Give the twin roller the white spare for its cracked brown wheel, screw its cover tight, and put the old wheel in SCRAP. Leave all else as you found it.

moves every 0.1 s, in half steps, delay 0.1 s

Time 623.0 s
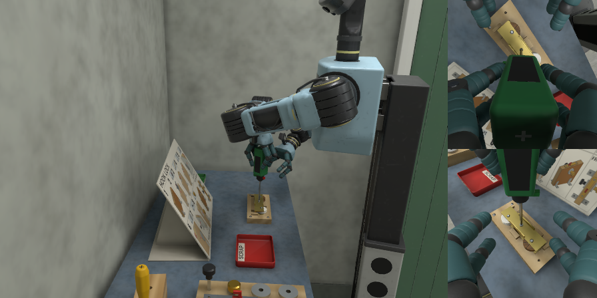C520 R549642581441550436427500568069t518457632i519543631m481542631r481457631e648581599 L536629565502600500575499434035t517526630i519475630m481476630r481524630e513571492

R496502493504494499500t500510499i500495500m500495500r500505500 L499504498i505537481m505535483r505465482
R491504487509488496500t500504500i500495500m500495500e483492530 L499498498i505537481m505535483r505465482
R484506477514480494500t500505500i500495500m500495500r500505500 L499482498i505537481m505535483r505465482
R480510469519472491500t500503500i500495500m500495500r500505500 L501462496i505538481m505535483r505465482
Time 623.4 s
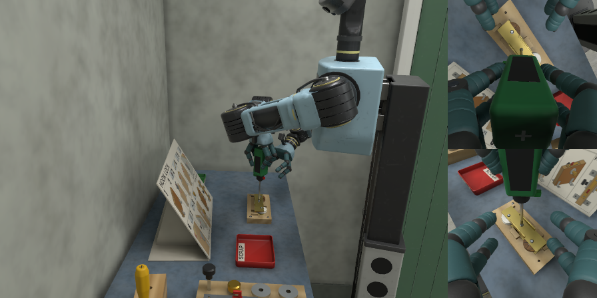C520 R548642580443551436425499566059t518464631i519539631m481539631r481461631e647581601 L536629565502600500575498434035t517526630i519475630m481476630r481524630e513571492

R477514464524468490500i500495500m500496500r500505500 L493436488507500504500i505538481m505535483r505465482
R476518460526464489500t500504500i500493500m500493500r500506500 L484422477514500508500i505538481m505535483r505465482
R476520460528464489500t500501500i500498500m500498500r500502500 L469420464523500513500i505538480m505535483r505465481
R476522462528464489500 L457428454530498517500i505538481m505535484r505465482
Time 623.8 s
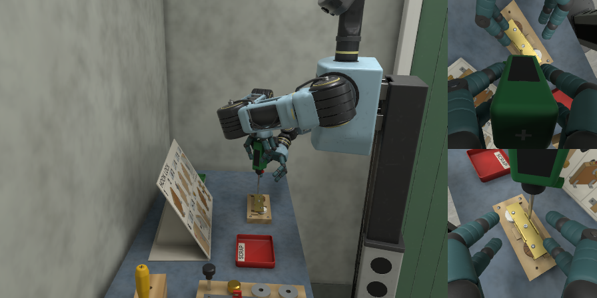C520 R545645574459562434414497551050t518467631i519533631m481533631r481466631e637580611 L535621564500600503575502434035t517526630i519475630m481476630r481524630e510567490

R477526464528466489500 L445434445534498520500i505537481m505535483r505465482
R475528464526466489500 L437436438536500521500i505537481m505535483r505465482e453486395
R476532462526466489500 L431436430531500523500i504538481m505535483r505465482
R474534459526464489500 L423440426527500522500i504538481m505535483r505465482
